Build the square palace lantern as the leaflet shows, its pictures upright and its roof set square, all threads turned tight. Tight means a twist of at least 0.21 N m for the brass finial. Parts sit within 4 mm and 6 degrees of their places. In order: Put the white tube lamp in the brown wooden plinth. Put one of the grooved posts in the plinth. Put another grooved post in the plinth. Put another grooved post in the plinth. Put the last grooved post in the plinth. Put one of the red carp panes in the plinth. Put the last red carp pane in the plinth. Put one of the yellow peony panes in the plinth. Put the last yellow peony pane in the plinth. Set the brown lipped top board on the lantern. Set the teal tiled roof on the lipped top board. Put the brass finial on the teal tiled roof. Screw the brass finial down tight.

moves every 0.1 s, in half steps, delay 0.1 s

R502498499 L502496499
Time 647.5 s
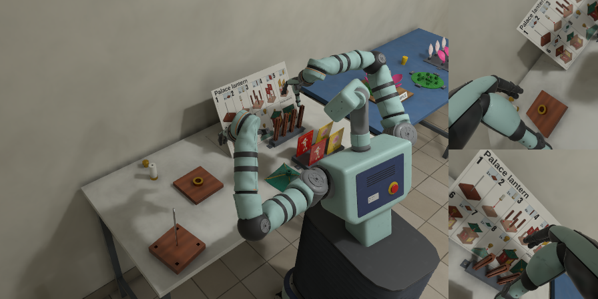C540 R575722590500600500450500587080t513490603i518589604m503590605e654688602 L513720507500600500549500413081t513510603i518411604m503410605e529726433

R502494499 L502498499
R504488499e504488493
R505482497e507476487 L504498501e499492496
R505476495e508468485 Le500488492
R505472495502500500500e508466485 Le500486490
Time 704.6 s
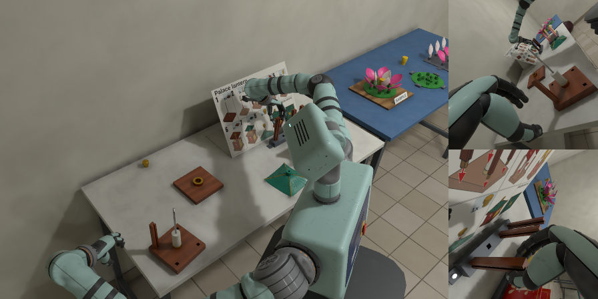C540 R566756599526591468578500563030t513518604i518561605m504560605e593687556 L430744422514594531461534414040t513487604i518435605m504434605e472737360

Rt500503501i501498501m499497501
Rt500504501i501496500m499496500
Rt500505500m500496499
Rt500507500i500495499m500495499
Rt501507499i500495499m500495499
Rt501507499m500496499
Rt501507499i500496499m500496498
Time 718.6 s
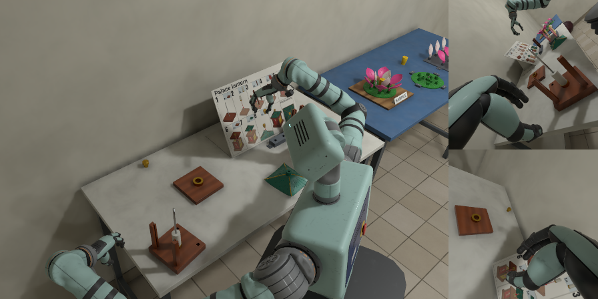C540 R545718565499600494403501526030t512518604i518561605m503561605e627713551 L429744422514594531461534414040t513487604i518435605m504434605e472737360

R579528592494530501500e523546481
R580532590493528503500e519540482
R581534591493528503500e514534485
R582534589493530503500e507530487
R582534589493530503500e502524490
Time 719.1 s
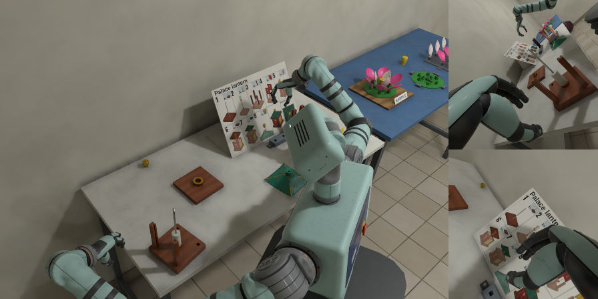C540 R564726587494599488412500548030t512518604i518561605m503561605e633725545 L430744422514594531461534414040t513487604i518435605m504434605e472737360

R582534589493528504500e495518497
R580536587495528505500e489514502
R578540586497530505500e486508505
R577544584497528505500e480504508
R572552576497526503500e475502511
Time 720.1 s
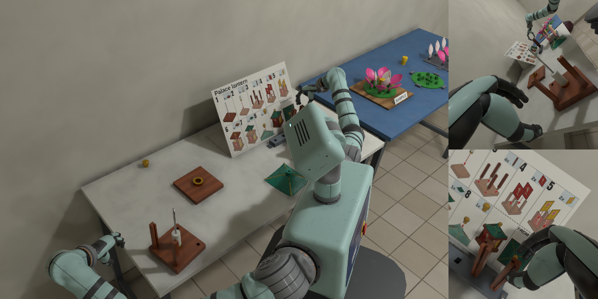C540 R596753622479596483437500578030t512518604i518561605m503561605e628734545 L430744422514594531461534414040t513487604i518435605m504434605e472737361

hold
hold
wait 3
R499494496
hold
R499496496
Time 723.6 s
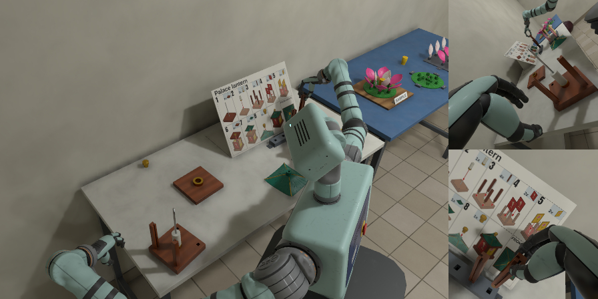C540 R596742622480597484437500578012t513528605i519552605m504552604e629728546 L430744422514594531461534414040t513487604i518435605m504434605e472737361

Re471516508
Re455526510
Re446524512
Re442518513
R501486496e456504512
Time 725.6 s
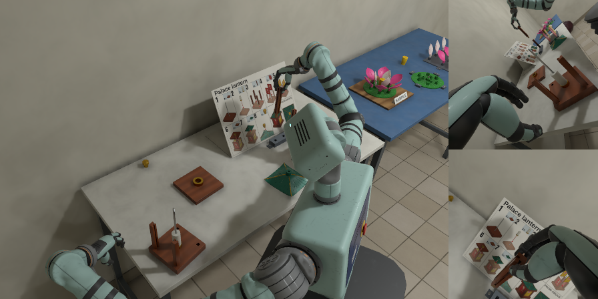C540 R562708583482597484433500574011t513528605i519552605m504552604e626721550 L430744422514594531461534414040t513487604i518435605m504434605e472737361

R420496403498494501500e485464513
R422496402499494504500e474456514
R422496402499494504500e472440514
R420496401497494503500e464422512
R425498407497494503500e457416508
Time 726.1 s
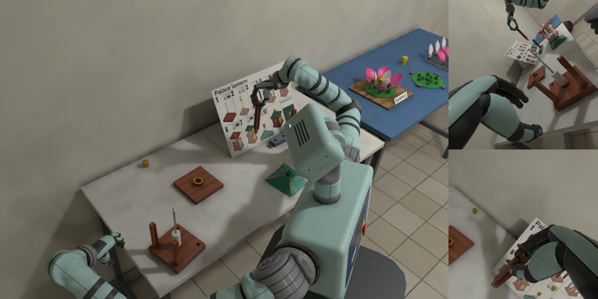C540 R537708554484597483430501572011t513528605i519552605m504552604e621708553 L430744422514594531461534414040t513487604i518435605m504434605e472737360

R433498417e453430508
R441494427499496504500e438454510
R436496421497496503500e399494518
R426496411497494503500e364518518
R418496403500494502500e349510504
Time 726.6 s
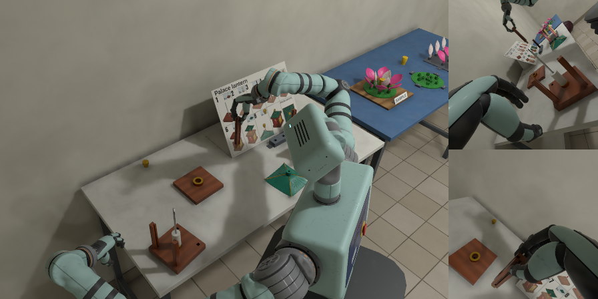C540 R518708532484597482428501570011t513528605i519552605m504552604e604692556 L430744422514594531461534414040t513487604i518435605m504434605e472737360

R419494399500494502500e351500486
R421494399500494502500e361494472
R423496400e370490459
R422496402500496502500e376494449
R422498402500494502500e383500438
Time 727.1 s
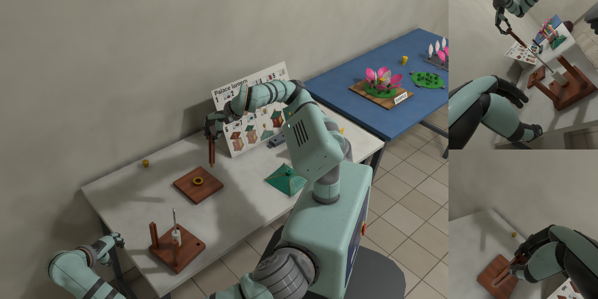C540 R497708509485597481426502567011t513528605i519552605m504552604e566691552 L429744422514594531461534414040t513487604i518435605m504434605e472737360

R424506404500494502500
R423516406499496504500
R430538414499496504500
R442562425e433560437
R461588448500496502500e457580457
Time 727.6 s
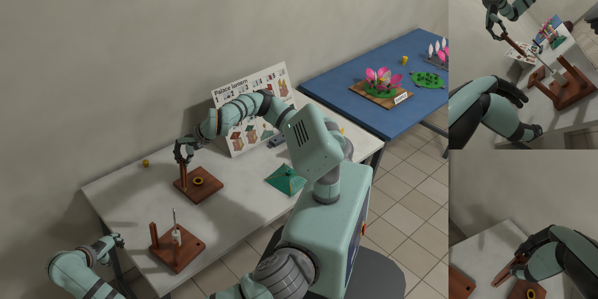C540 R473713481486597481423501564011t513528605i519552605m504552604e538691534 L429744422514594531461534414040t513487604i518435605m504434605e473737360

R481608475e484590482
R496610491e501598494
R502604499e509598496
R504578499
R504548501
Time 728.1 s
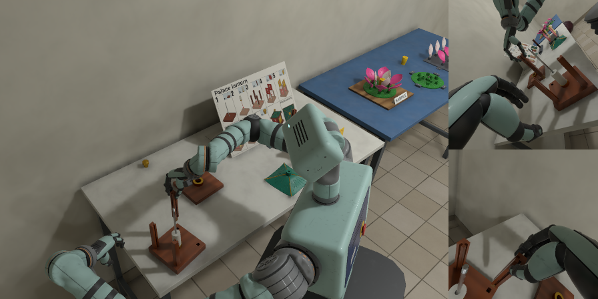C540 R467740474486597481422501562011t513528605i519552605m504552604e533714528 L429744422514594531461534414040t513487604i518435605m504434605e472737360

R502520499
hold
hold
hold
hold
R503498503
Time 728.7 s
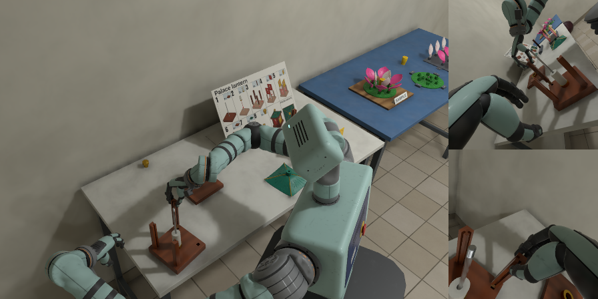C540 R467747474486597481422501562011t513528605i519552605m504552604e535719528 L429744422514594531461534414040t513487604i518435605m504434605e472737360

R505498505
hold
hold
R504502501500502500500
R504508499
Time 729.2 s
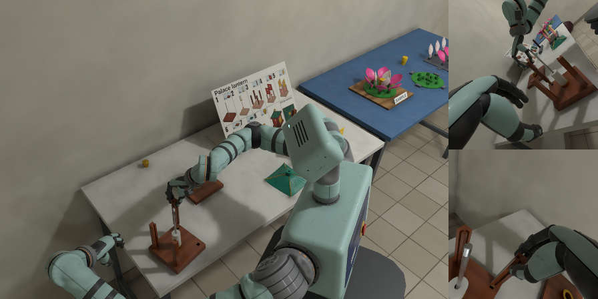C540 R467748474486597481422501563011t513528605i519552605m504552604e535719528 L429744422514594531461534414040t513487604i518435605m504434605e472737360

R504506499500502500500
R504500501
hold
hold
R504504501
R504510501500502500500
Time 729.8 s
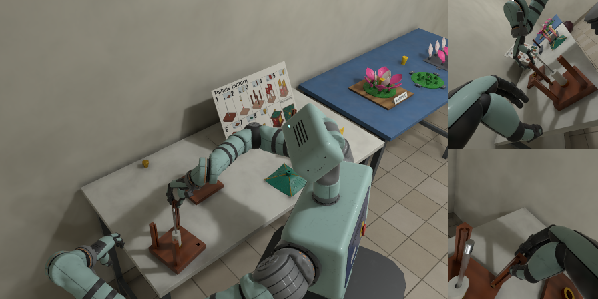C540 R468749474486597481423501564011t513528605i519552605m504552604e535720528 L429744422514594531461534414040t513487604i518435605m504434605e472737360

R504508501
hold
hold
hold
R502504500
R502512500
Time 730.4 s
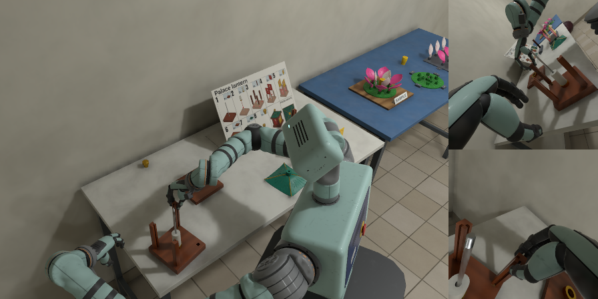C540 R468751474486597481423501564011t513528605i519552605m504552604e535721528 L429744422514594531461534414040t513487604i518435605m504434605e472737360

R502514500
R502510500
R504504501
hold
hold
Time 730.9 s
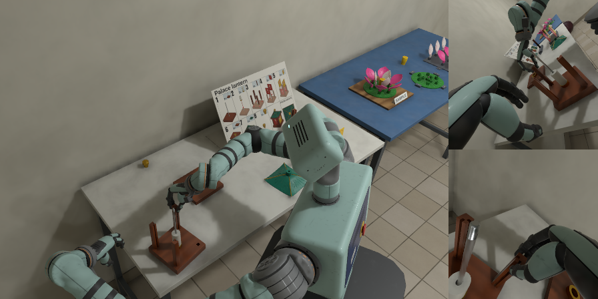C540 R467755474486597481423501564011t513528605i519552605m504552604e536724527 L429744422514594531461534414040t513487604i518435605m504434605e472737360

hold
Rt500504499i500498499m500498499
Rt500499500i500499500m500499500
Ri500501500m500501500
Rt500499500i500502500m500502500
Rt500498500i500503500m500503500
Rt500497500i500503500m500503500
Rt500494499i500504500m500504500
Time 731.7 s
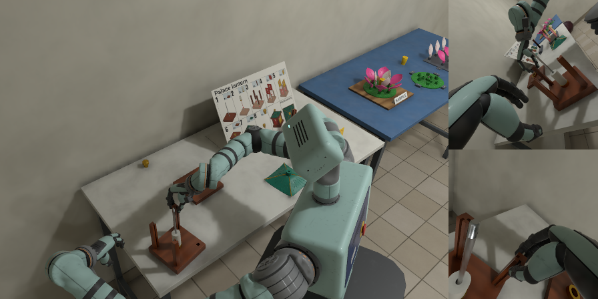C540 R468755474486597481423501564017t513525605i519555605m504554604e536724527 L429744422514594531461534414040t513487604i518435605m504434605e472737360

Rt500496499i499502500m500503500
Rm500501501
Rm500500501
hold
hold
R505478503t500497500i500503500m500503500
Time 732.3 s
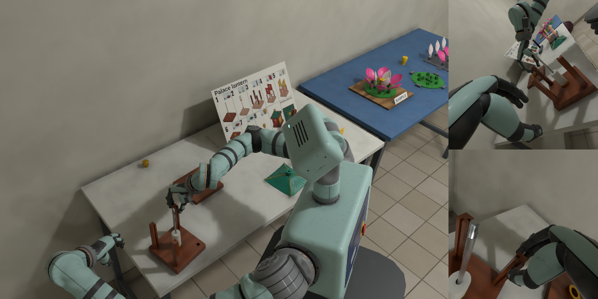C540 R468755474486597481423501564024t512521604i518557605m504557605e536724527 L429744422514594531461534414040t513487604i518435605m504434605e472737360

R510456511
R518440521500498498500
R530434532501494496500
R550450559505486495500
R569474582510478494500
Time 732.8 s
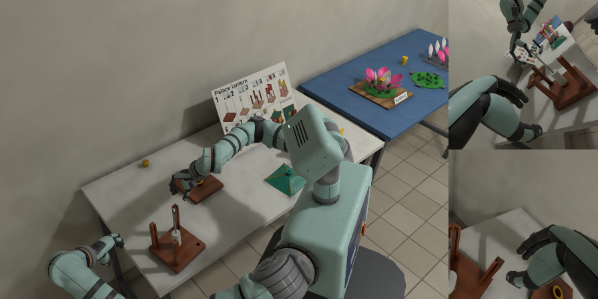C540 R471743479487597481422502563029t512518604i518560605m504560605e538716532 L429744422514594531461534414040t513487604i518435605m504434605e472737360

R579488594512474493500e594506573
R582494597512472493500e605512568
R582496595512472493500e615508562
R581498593512472493500
R581498593514472495500
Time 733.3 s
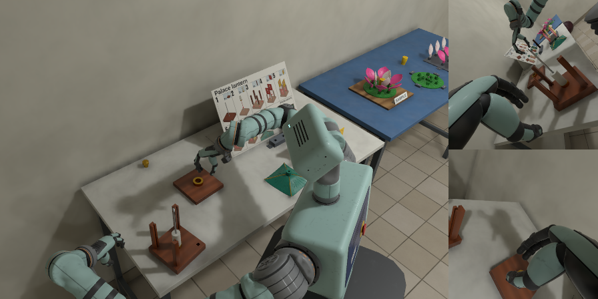C540 R492740503496599489409501543029t512518604i518560605m504560605e564716551 L430744422514594531461534414040t513487604i518435605m504434605e472737360

R581500593514474495500
R582500595514474495500e638480516
R582498595514472495500e635470501
R582500595513472497500e634458488
R582500595515474497500e629448477
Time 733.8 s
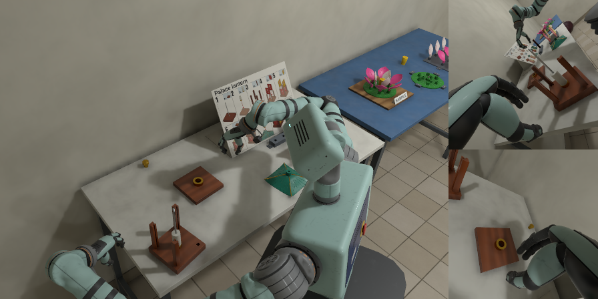C540 R516740532501600502401501515029t512518604i518560605m504560605e602711557 L430744422514594531461534414040t513487604i518435605m504434605e472737360

R578498588515474499500e599498472
R576496588515474499500e581554472
R581502593515474499500e561578469
R582498595515474499500
R585500594515474499500
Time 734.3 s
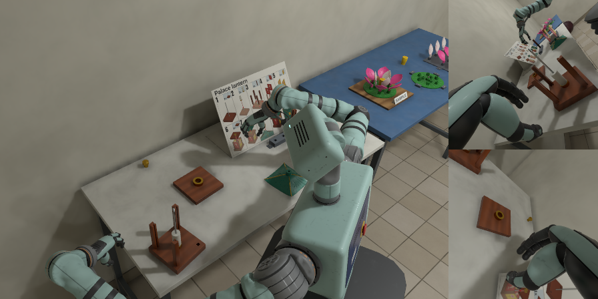C540 R538740557498599514401499489029t512518604i518560605m504560605e630716549 L429744422514594531461534414040t513487604i518435605m504434605e472737361

R583500593515474499500
R583500593514474501500
R583500593514474501500e507528487
R583500593514474501500
R583500593514474503500
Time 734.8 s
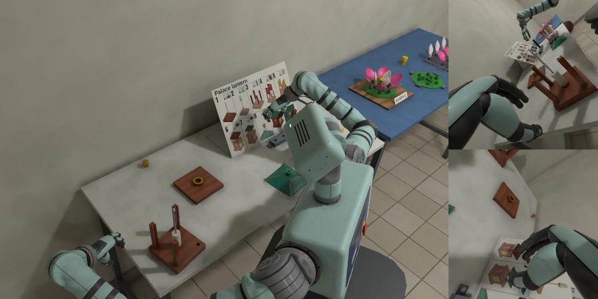C540 R560740583490596525407499464029t512518604i518560605m504560605e637726542 L430744422514594531461534414040t513487604i518435605m504434605e472737361

R583502591514474503500
R583504591512474503500
R581512591511474505500
R575522585511476505500
R549540553508486502500
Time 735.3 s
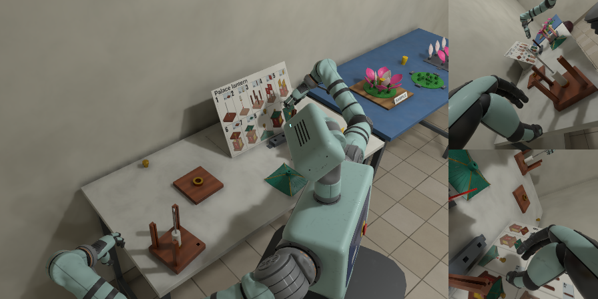C540 R582742608476592531419499441029t512518604i518560605m504560605e633724545 L430744422514594531461534414040t513487604i518435605m504434605e472737361

R521556517504496499500
R504554501
R501542496
R501522496
hold
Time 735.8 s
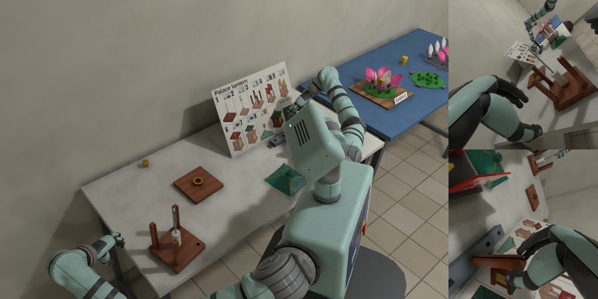C540 R587754613474591532422500438029t512518604i518560605m504560605e628727547 L430744422514594531461534414040t513487604i518435605m504434605e472737361

hold
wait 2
R501498496
R499498494
hold
hold
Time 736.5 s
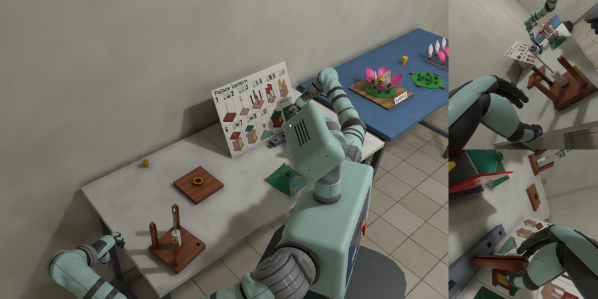C540 R586756613475591532422500438029t512518604i518560605m504560605e628728547 L430744422514594531461534414040t513487604i518435605m504434605e472737361

Rt501503500i500498500m500497500
Rt500502501i501497500m499497500
Rt500504500i501497500m499495499
Rt500505500i501497500m500495499
Rt500506500i500497500m500495499
Rt500505500i500497500m500496499
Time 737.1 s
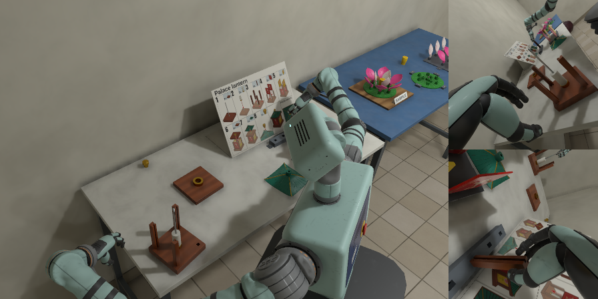C540 R586756613475591532421500438022t513522604i519557605m503555604e629728546 L430744422514594531461534414040t513487604i518435605m504434605e472737361

Rt501505500i500496500m500496499
Rt501506499i500496499m500496498
Rt501507499i499496499m500495498
Rt500508498i499495498
Rt499508498
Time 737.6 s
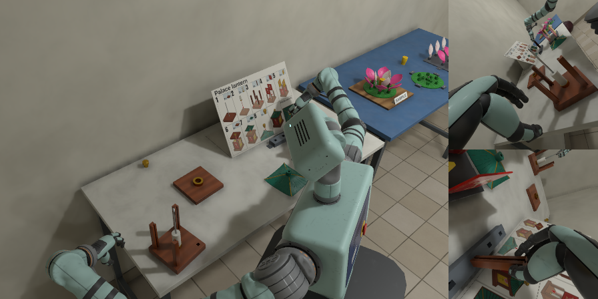C540 R586756613475591532421500438012t513527605i519553605m503551603e629728546 L430744422514594531461534414040t513487604i518435605m504434605e472737361

Rt499509498
R501492496
R501482496m501496498
R500470498
R500458498
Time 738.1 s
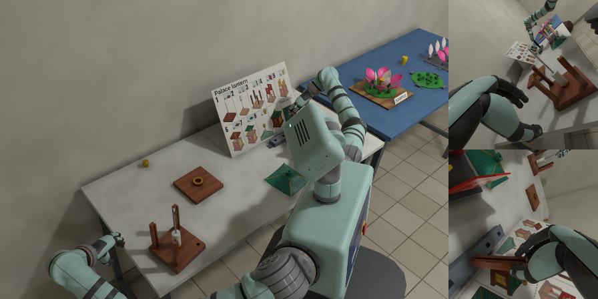C540 R586753613475591532421500438012t512527605i518552604m503551603e629727547 L430744422514594531461534414040t513487604i518435605m504434605e472737361

R501452496
R501452496
R501454496
R501470496
hold
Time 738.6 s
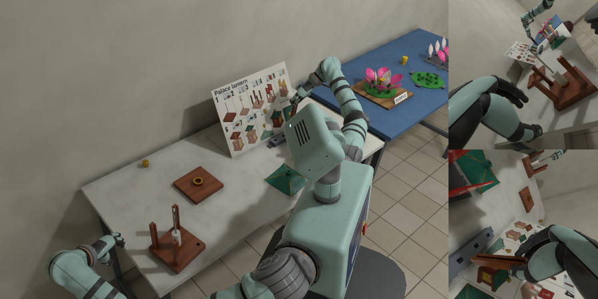C540 R586742613475591532422500438012t512527605i518552604m504551603e630721548 L430744422514594531461534414040t513487604i518435605m504434605e472737361

hold
hold
R483496484500504500500e501518496
R462496469500508500500
R436494448500516500500
R414492431502522500500
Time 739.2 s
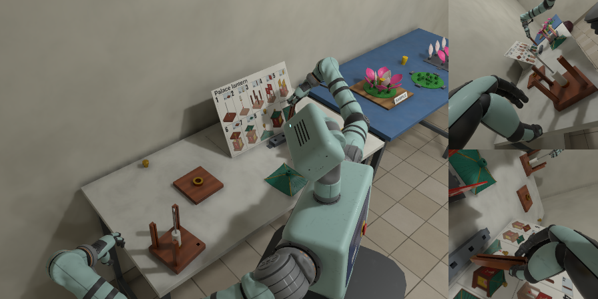C540 R584742611476591533420500440012t512527605i518552604m504551603e631723547 L430744422514594531461534414040t513487604i518435605m504434605e472737361

R403494422502522500500
R400494419500524502500e494528492
R399494421500524502500e485518501
R397494421500524502500e479504510
R400494419500524502500e471492518
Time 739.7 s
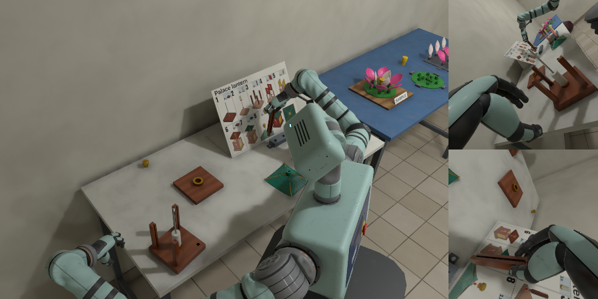C540 R556741591486591539408503460012t512527605i518552604m504551603e632731543 L430744422514594531461534414040t513487604i518435605m504434605e472737361

R401492415500524502500e464480524
R405494412500524502500e452468530
R408494409500524502500e441462533
R414492404500524502500e426462534
R418492401498524501500e406466532
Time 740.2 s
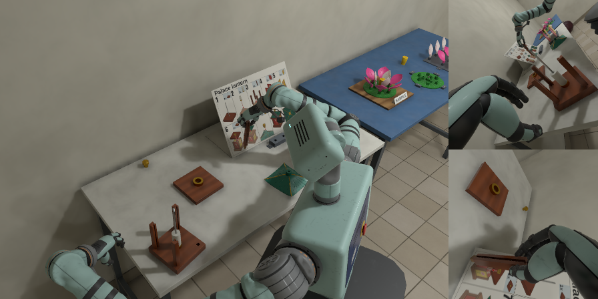C540 R529741568497591541401504484012t512527605i518552604m504551603e621724551 L430744422514594531461534414040t513487604i518435605m504434605e472737361

R425494398498526501500e390484524
R430494393500526502500e374500514
R438492389500526500500e362502503
R444492386498524500500e357496489
R449492383498524501500
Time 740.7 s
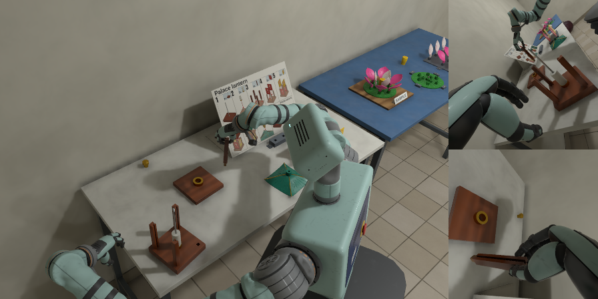C540 R511740543507591541400504506012t512527605i518552604m504551603e590719556 L430744422514594531461534414040t513487604i518435605m504434605e472737361

R456494381498526500500
R462492380498526500500
R467492377498526500500
R473494377498524500500e380402423
R475494377498524501500e393400405
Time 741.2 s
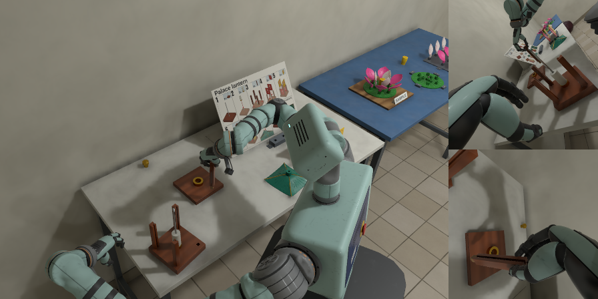C540 R496740508518591537406506533012t512527605i518552604m504551603e552705546 L429744422514594531461534414040t513487604i518435605m504434605e472737360

R477492378498526501500e407408390
R477492378498526500500e420426377
R477496380496524499500e436442370
R478502384496522501500e451456367
R482518401498520501500e463492393
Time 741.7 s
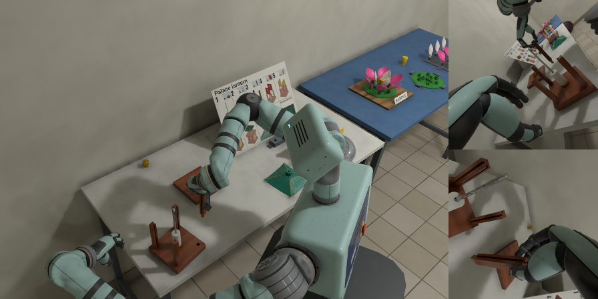C540 R489739474528591532416506554012t512527605i518552604m504551603e527680514 L429744422514594531461534414040t513487604i518435605m504434605e472737360

R487532425498514501500e471522415
R495538462496506501500
R500528490
R504516501498500501500
hold
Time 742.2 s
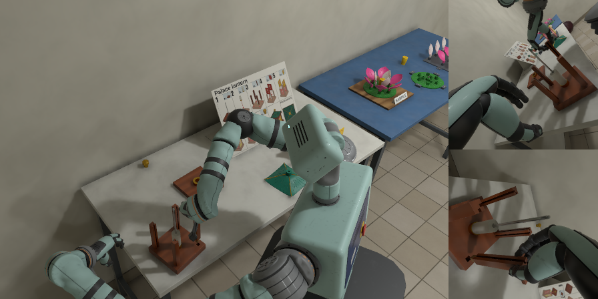C540 R485746457531591528423507564012t512527605i518552604m504551603e520682495 L429744422514594531461534414040t513487604i518435605m504434605e472737361

hold
hold
hold
hold
R505498505
